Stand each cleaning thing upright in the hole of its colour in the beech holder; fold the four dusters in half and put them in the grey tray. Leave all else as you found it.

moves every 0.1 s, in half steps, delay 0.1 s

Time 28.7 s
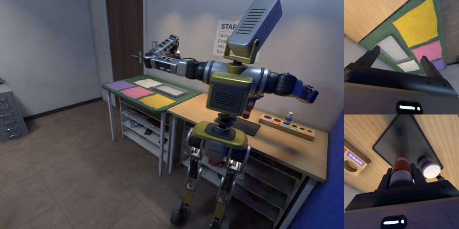C527 R649626535500600500408500461047e698574479 L502577608497595531400500492110e469552534

R593496513
R591498511
R591500511
R593500513
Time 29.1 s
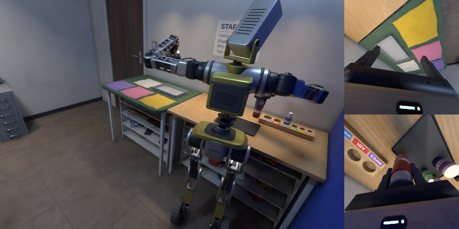C527 R670626537499600500408499461047e701571472 L502577608497595531400500492110e469552534

R594500511
R593498510
R591498511501500498500
R590498513
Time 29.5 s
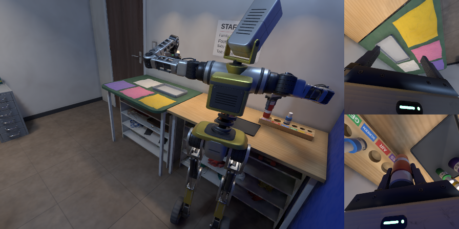C527 R690626540499600500408499461047e703570469 L502577608497595531400500492110e469552534

R589502512
R578510510
R560520507
R534526504
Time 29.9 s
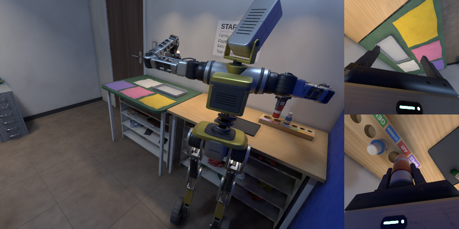C527 R708627542500600500408500461047e702570471 L502577608497595531400500492110e469552534

R513528502
R503518499
hold
hold
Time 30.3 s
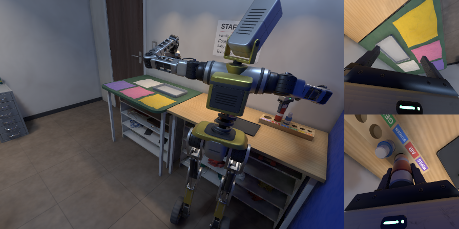C527 R712632542500600500408500461047e702571471 L502577608497595531400500492110e469552534

R499500502
R501502503
R502506504e499494504
R501508503
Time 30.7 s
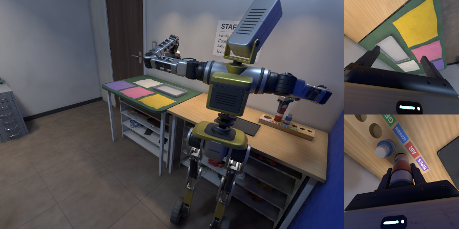C527 R712633543500600500408500461047e702571472 L502577608497595531400500492110e469552534

R499508502
R500510500
R501510498
R501510498
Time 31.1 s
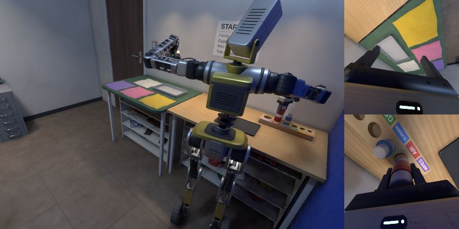C527 R712635543500600500408500461047e701571472 L502577608497595531400500492110e469552534

R500510500
R500508500
R500508500
R500510500
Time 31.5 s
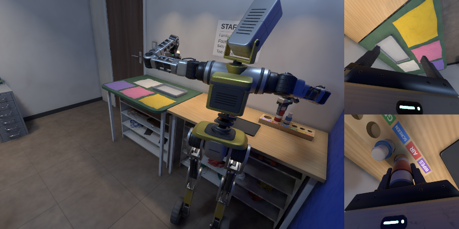C527 R712637543500600500408500461047e701572472 L502577608497595531400500492110e469552534

R500510500
R500510500
R500508500
R500508500
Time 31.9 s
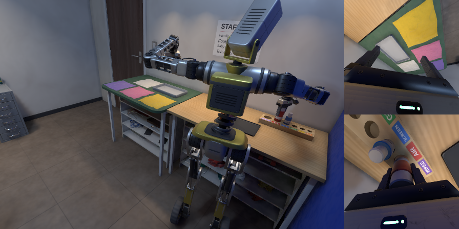C527 R712639543500600500408500461047e701573473 L502577608497595531400500492110e469552534

R500510500
R500510500
R500508500
hold
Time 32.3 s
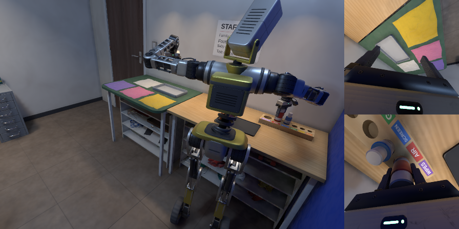C527 R712642543500600500408500461047e700574473 L502577608497595531400500492110e469552534

hold
R500502500500500500519
hold
hold
hold
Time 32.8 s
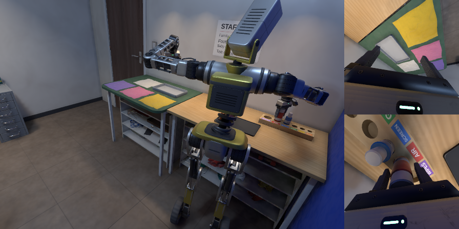C527 R712642543500600500408500461066e700574473 L502577608497595531400500492110e469552534

R498496499
R498472499
R500444500
R502432501
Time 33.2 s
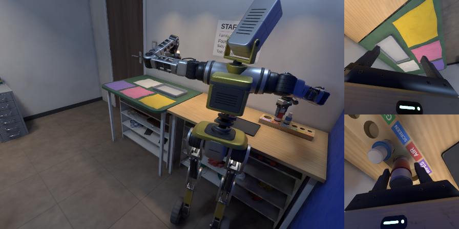C527 R712636543500600500408500461066e701572472 L502577608497595531400500492110e469552534

R500434500
R499434502
R500438500
R500462500
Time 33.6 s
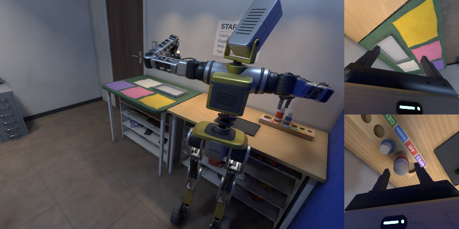C527 R712622543500600500408500461066e703567471 L502577608497595531400500492110e469552534

R500488500
hold
hold
R479500498
R453498497500502500503
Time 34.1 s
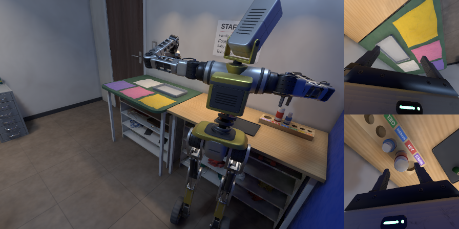C527 R711620543500600500408500461066e703566471 L502577608497595531400500492110e469552534

R428496495500504500500e503496492
R412496494500504500500
R406496492500506500500
R405500491499506502500
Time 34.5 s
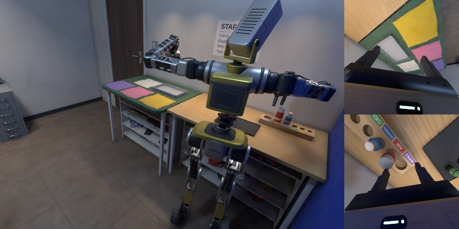C527 R695619542501600500407501464069e703567470 L502577608497595531400500492110e469552534

R405500493499506502500
R405502493499506502503
R405506493500506500500
R405508493500506500505
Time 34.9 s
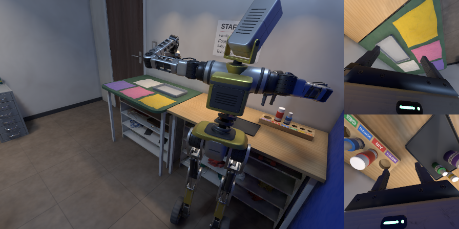C527 R674619540500600500405500468069e701569474 L502577608497595531400500492110e469552534

R406508492499506502500e484508535
R406508492499506502506
R405508493500506500500
R405508493500506500500
